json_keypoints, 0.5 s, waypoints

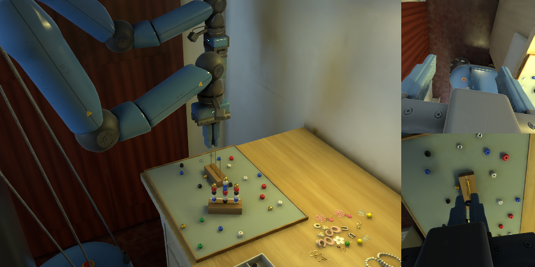R 494 -110 118, 0 0 -100, 100 5 0, 10. L 645 204 197, 0 0 -100, 0 -100 0, 94. Base. Camera 141 -957 695, 30 80 -51, 93 -37 -3
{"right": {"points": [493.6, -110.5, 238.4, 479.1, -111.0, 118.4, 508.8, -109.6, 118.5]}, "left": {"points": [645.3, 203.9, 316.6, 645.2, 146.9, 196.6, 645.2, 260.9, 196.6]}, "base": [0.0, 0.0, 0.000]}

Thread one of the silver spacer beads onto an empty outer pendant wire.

{"right": {"points": [492.5, -110.1, 221.7, 479.3, -110.6, 101.7, 506.2, -109.3, 101.7]}, "left": {"points": [645.3, 203.8, 316.5, 645.2, 146.8, 196.5, 645.2, 260.8, 196.5]}}
